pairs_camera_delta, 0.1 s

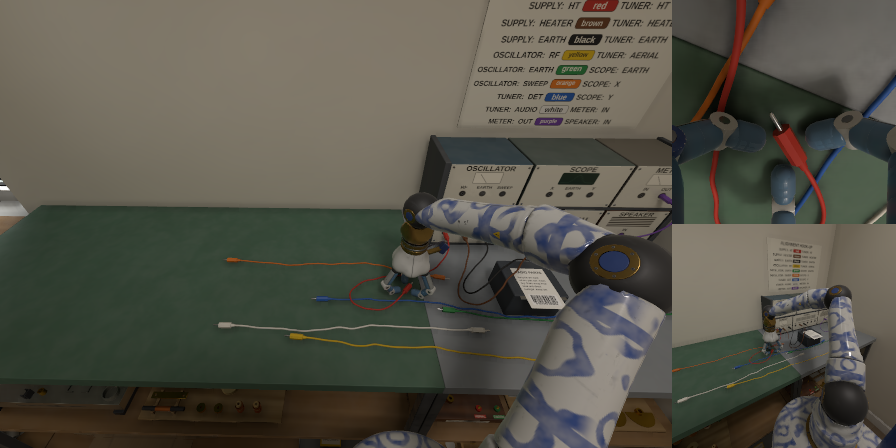R 177 168 778, 1 78 63, -14 62 -77, 30, tips 0 -22 132, 22 13 133, -19 10 132. Base. Head 1 39. Camera 620, 0 -78 -63

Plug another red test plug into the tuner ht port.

grip=+1 thumb thumb_x=+0 thumb_y=+0 thumb_z=+0 index index_x=-1 index_y=-1 index_z=+0 middle middle_x=-1 middle_y=+1 middle_z=+0 | base forward=+0 left=+0 turn_left=+0.0 | head pan=+0.0 tilt=+0.1
